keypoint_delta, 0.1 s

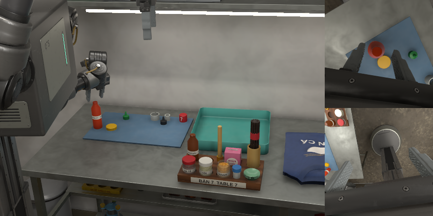R -50 347 1243, 0 100 0, -8 0 -100, 110. L -340 842 1954, -20 93 32, 84 0 54, 52. Base. Camera 1004, -2 42 91, 100 5 0

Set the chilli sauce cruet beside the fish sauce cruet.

R500500500 L500502499496500498504500503 B500500500
